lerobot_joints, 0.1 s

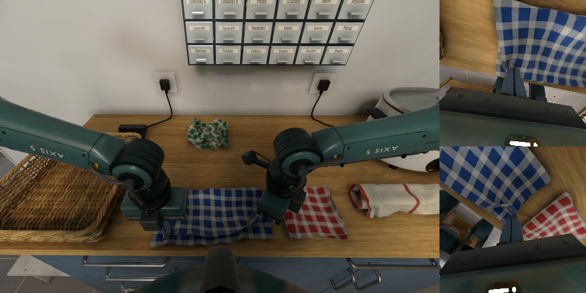R joints 100 39 -110 128 -93 74 -148, 330 -120 945, 1 0 -100, 84 -54 1, 0. L joints 107 37 -118 133 -92 68 -86, 305 122 942, 0 0 -100, 1 -100 0, 1. Torso joints 424. Base. Head 0 42. Camera 113 0 1359, 74 0 -67, 0 -100 0
{"right_j1.pos": 99.5, "right_j2.pos": 38.7, "right_j3.pos": -110.0, "right_j4.pos": 128.2, "right_j5.pos": -93.3, "right_j6.pos": 74.2, "right_j7.pos": -148.3, "right_grip.pos": 0, "left_j1.pos": 106.7, "left_j2.pos": 36.5, "left_j3.pos": -118.4, "left_j4.pos": 132.7, "left_j5.pos": -92.1, "left_j6.pos": 67.6, "left_j7.pos": -86.4, "left_grip.pos": 1, "t1.pos": 424.1, "forward.pos": 0.0, "left.pos": 0.0, "turn_left.pos": 0.0, "pan.pos": 0.1, "tilt.pos": 42.0}

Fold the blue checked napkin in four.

{"right_j1.pos": 98.3, "right_j2.pos": 38.6, "right_j3.pos": -111.0, "right_j4.pos": 128.8, "right_j5.pos": -95.4, "right_j6.pos": 73.5, "right_j7.pos": -148.6, "right_grip.pos": 0, "left_j1.pos": 105.5, "left_j2.pos": 36.2, "left_j3.pos": -119.2, "left_j4.pos": 133.7, "left_j5.pos": -94.5, "left_j6.pos": 67.0, "left_j7.pos": -84.5, "left_grip.pos": 0, "t1.pos": 424.1, "forward.pos": 0.0, "left.pos": 0.1, "turn_left.pos": 0.0, "pan.pos": 0.1, "tilt.pos": 42.0}
